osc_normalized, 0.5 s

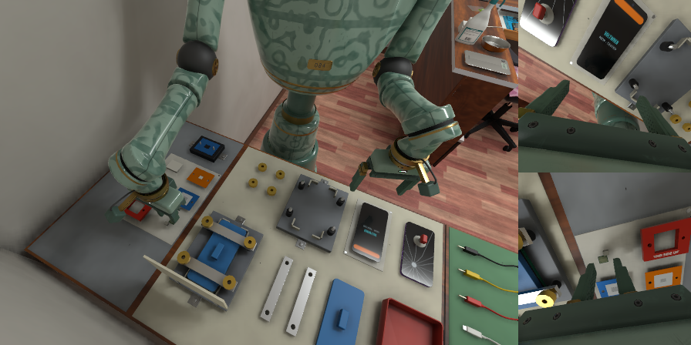R 465 -346 41, 1 0 -100, -38 -93 0, 29. L 373 174 104, 0 0 -100, 0 -100 0, 110. Base. Camera 709 -128 602, -58 0 -82, -7 100 5

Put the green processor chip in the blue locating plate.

[-0.012, 0.018, -0.157, 0.000, 0.000, 0.014, 0.48, 0.000, 0.000, 0.000, 0.000, 0.000, 0.000, -1.00, 0.000, 0.000, 0.000]
